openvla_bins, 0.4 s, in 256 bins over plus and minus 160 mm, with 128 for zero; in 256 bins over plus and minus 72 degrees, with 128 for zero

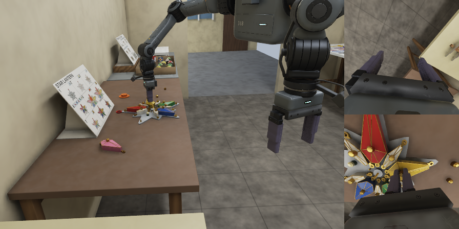R -132 -91 1493, 4 92 39, -29 -36 89, 12. L 282 64 594, 3 92 39, -93 17 -32, 94. Base. Camera 545, -4 -92 -39

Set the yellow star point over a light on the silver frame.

128 128 128 128 128 128 80 128 128 128 128 128 128 255 128 128 128
